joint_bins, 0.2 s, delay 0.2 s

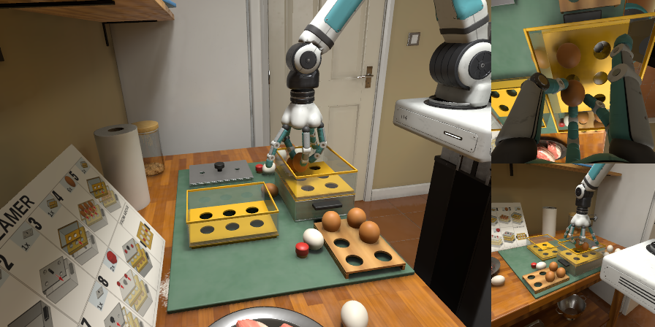R joints 1 17 124 0 39 -121, 488 -4 143, 0 0 -100, -50 87 0, 36, tips 0 -27 146, 95 -31 143, 15 20 146, -15 21 146, -89 -29 145. Torso joints 773. Base. Camera 751 756 459, -14 -91 -38, -99 16 -4

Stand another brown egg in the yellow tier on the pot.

128 128 128 128 128 128 34 128 128 128 128 128 128 127 129 128 128 128 128 128 128 128 128 128 128 128
